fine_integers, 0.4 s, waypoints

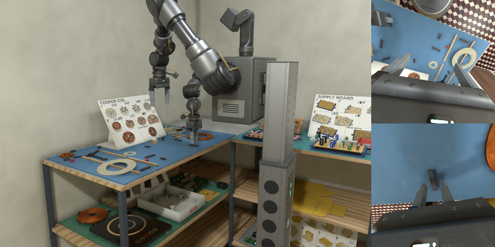R 390 -136 878, 0 0 -100, 6 -100 0, 32. L 441 116 1127, 0 0 -100, 0 100 0, 110. Base. Camera -401 1289 1312, 50 -84 -20, -86 -51 -1
38959,-13631,87795,31395,948,-70,3192,44131,11559,112653,-27,31405,-4,11000,0,0,0

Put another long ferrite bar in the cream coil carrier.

38990,-13598,86244,31400,939,-47,3192,44155,11557,112644,-28,31405,-4,11000,1,0,0
